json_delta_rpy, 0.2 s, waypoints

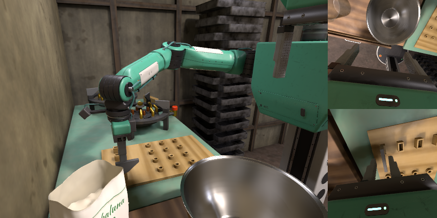R 746 -68 102, 0 -1 -100, -8 -100 1, 30. L 507 279 377, 0 0 -100, 0 -100 0, 110. Base. Camera 828 446 420, -38 -87 -32, -92 40 0

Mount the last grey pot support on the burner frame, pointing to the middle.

{"right": {"position": {"x": -0.6, "y": -1.1, "z": -3.3}, "rotation": {"roll": 0.4, "pitch": -0.1, "yaw": -0.1}}, "left": {"position": {"x": -0.2, "y": -1.0, "z": 0.3}, "rotation": {"roll": 0.1, "pitch": 0.0, "yaw": 0.0}}}
